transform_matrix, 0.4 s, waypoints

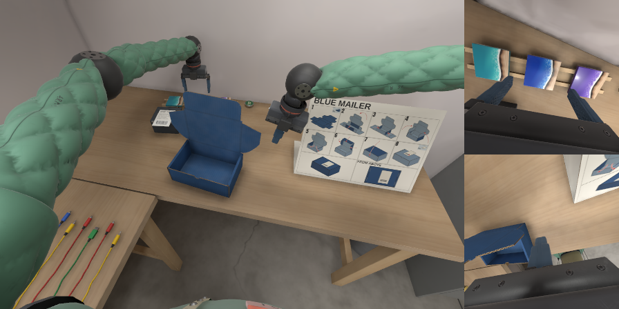R 626 -126 195, 4 17 -99, -31 -93 -17, 0. L 1082 214 96, 0 0 -100, -3 -100 0, 110. Base. Head 2 48. Camera 146 1 657, 66 2 -75, 3 -100 0
right matrix: 0.949 -0.311 0.044 0.626 -0.314 -0.935 0.166 -0.126 -0.011 -0.171 -0.985 0.195; gripper: 0.000
left matrix: 0.999 -0.032 -0.001 1.082 -0.032 -0.999 0.005 0.214 -0.001 -0.005 -1.000 0.096; gripper: 0.110
base: 0.000 0.000 0.000
head: 0.034 0.837

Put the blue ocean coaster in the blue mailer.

right matrix: 0.949 -0.311 0.043 0.626 -0.314 -0.935 0.166 -0.126 -0.011 -0.172 -0.985 0.194
left matrix: 1.000 -0.008 0.002 1.088 -0.008 -1.000 0.004 0.212 0.002 -0.004 -1.000 0.036
head: 0.036 0.836
